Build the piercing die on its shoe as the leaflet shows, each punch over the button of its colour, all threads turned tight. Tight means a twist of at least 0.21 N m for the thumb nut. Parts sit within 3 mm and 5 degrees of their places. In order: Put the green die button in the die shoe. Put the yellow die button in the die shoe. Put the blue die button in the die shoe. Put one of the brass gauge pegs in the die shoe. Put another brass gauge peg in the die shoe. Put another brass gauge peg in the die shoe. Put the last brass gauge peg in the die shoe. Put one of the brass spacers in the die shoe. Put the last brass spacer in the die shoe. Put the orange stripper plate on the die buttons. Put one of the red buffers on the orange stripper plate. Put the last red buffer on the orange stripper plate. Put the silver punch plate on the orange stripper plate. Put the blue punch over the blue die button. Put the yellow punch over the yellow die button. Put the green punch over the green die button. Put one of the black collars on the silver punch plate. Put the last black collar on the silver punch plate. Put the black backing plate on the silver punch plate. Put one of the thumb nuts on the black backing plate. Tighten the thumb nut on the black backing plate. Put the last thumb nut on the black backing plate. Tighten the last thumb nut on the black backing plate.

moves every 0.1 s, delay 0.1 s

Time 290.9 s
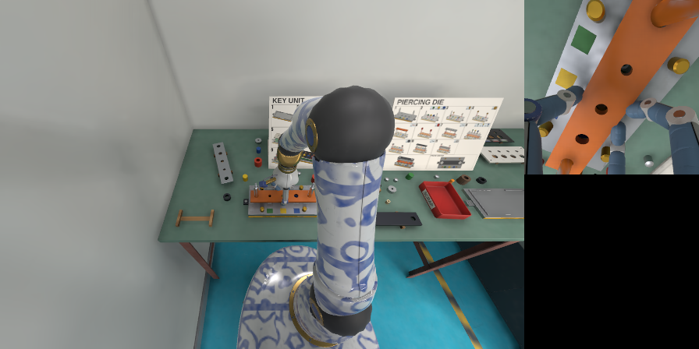C552 R520660353498600498501502600044t500457647i515518642m485518642e526538298

Rt500499500i502500500m498500500
Rt500498500i502501500m498501500
Rt500495500i509503502m491503502
Rt500490499i522509503m477509503
Rt500493500i521505504m478505504
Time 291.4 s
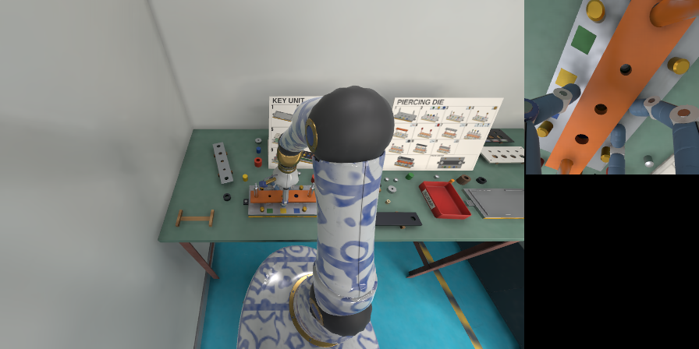C552 R520660353498600498501502600056t500451647i521521643m479521644e526538298

Rt500498500i515502502m485502502
R500498500t500503500
R500492500t500505500i503499500m497499500
R501484500t500502500i498497500m502497500
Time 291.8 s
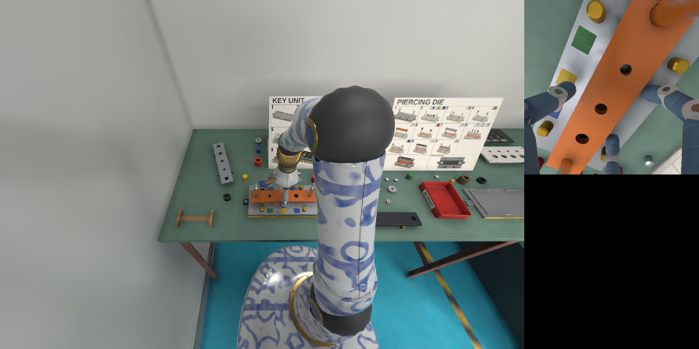C552 R520659353498600498501502600081t500448646i540524646m460524646e526538298

R503474502500499500500t500506500i493495500m507495500
R508467505500498500500t500511500i490494500m510494500
R517463511500497500500t500512500i495497500m505497500
R527464516500497500500t500511500i496498500m504498500
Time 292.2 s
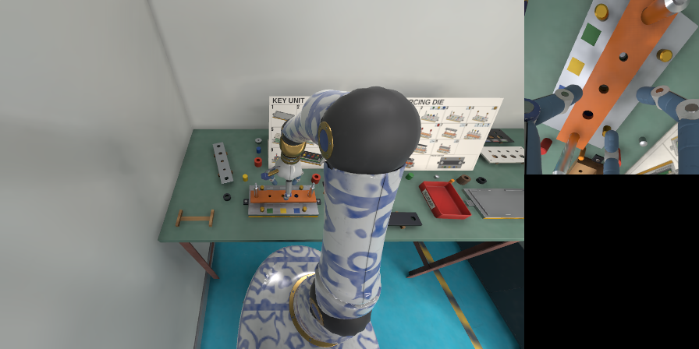C552 R522648355498600498499502600063t500458647i533519646m467519647e529536293

R533467520500496499500t500505500i497498500m503498500
R536470522501496499500
R538479524501496499500t500508498i489494497m511493497
R540489525501496500500t500503500i498499500m503499500
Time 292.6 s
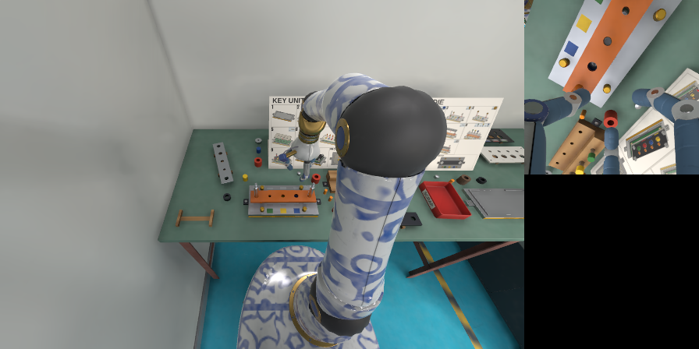C552 R536634363499600499493501600053t500465647i529517646m470517646e533534291

R540506525500496499500t500499501i502501501m498501501
R538521523500496499500t500497501
R532533520501496499500t500498500
R525539515501496499500
